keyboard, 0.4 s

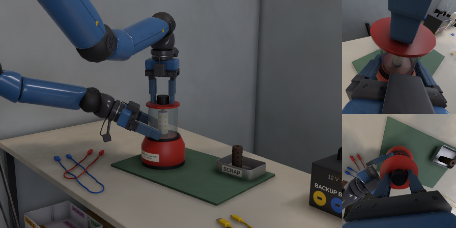R -26 357 1503, 0 100 0, 98 0 -22, 47. L -42 453 1501, 91 42 -1, -2 1 -100, 94. Base. Camera 570, 0 26 97, 100 0 0

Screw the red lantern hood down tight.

R> q44
